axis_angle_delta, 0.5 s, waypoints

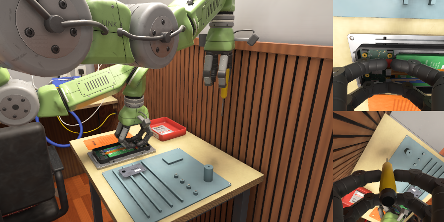R 627 -86 1061, 0 0 -100, -89 -46 0, 11, tips 19 -14 130, 18 13 131, -18 6 130, -18 -6 130. L 504 147 838, 1 12 -99, -99 14 0, 3, tips 18 10 131, 18 -10 131, -18 -6 129, -18 5 129. Base. Camera 116 -478 1218, 61 72 -34, 76 -65 0

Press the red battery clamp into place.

right position: 0.0 0.0 0.0; gripper: 0.0; thumb: -0.1 0.8 -0.4; index: 0.7 -1.4 -0.8; middle: 0.0 -1.1 -0.8; ring: 0.0 1.1 -0.7
left position: 0.0 0.0 0.0; gripper: 1.0; thumb: 0.0 0.4 0.0; index: 0.0 -0.4 0.0; middle: 0.0 -0.5 0.1; ring: 0.0 0.5 0.1
base: 0.0 0.0 0.0
